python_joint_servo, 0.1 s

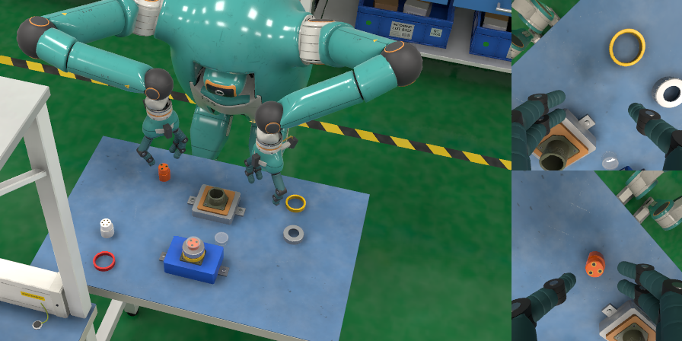R joints 126 61 -84 125 103 -81 -47, 394 -86 878, 0 0 -100, -73 68 0, 46, tips 0 -32 145, 12 31 146, -12 31 146. L joints 148 75 -118 126 -73 65 119, 418 182 869, 0 0 -100, 66 75 0, 71, tips 0 45 145, 12 -43 147, -12 -43 146. Torso joints 364. Base. Camera 1608 408 2263, -66 -14 -74, -25 97 4
right.servo_j([2.207, 1.065, -1.472, 2.180, 1.791, -1.407, -0.819])
right.gripper.move(0.046)
right.move_thumb(0.000, -0.032, 0.145)
right.move_index(0.012, 0.031, 0.146)
right.move_middle(-0.012, 0.031, 0.146)
left.servo_j([2.578, 1.303, -2.055, 2.205, -1.270, 1.133, 2.076])
left.gripper.move(0.071)
left.move_thumb(0.000, 0.045, 0.145)
left.move_index(0.012, -0.043, 0.147)
left.move_middle(-0.012, -0.043, 0.146)
torso.move(0.364)
base.move(0.000, 0.000, 0.000)

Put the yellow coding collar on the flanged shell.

right.gripper.move(0.047)
right.move_thumb(0.000, -0.033, 0.145)
right.move_index(0.012, 0.032, 0.146)
right.move_middle(-0.012, 0.032, 0.146)
left.servo_j([2.560, 1.451, -2.095, 2.274, -1.340, 1.159, 2.004])
left.move_index(0.012, -0.044, 0.147)
left.move_middle(-0.012, -0.044, 0.146)
